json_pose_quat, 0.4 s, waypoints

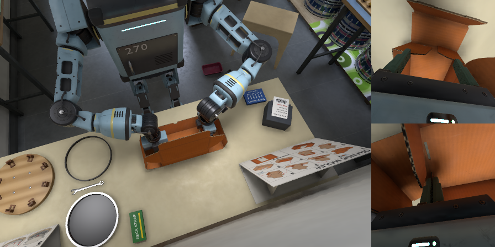R 463 -93 877, 28 -1 -96, 2 100 0, 3. L 448 141 933, 2 0 -100, 100 -3 2, 97. Base. Camera 787 -58 1873, -39 12 -91, 31 95 -1
{"right": {"position": [0.463, -0.093, 0.877], "rotation": [0.142, 0.010, 0.990, -0.002], "gripper": 0.003}, "left": {"position": [0.448, 0.141, 0.933], "rotation": [0.007, 0.717, 0.697, 0.004], "gripper": 0.097}, "base": [0.000, 0.000, 0.000]}

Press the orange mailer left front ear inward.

{"right": {"position": [0.462, -0.094, 0.871], "rotation": [0.138, 0.009, 0.990, -0.004], "gripper": 0.004}, "left": {"position": [0.456, 0.140, 0.920], "rotation": [0.008, 0.717, 0.697, 0.004], "gripper": 0.063}}
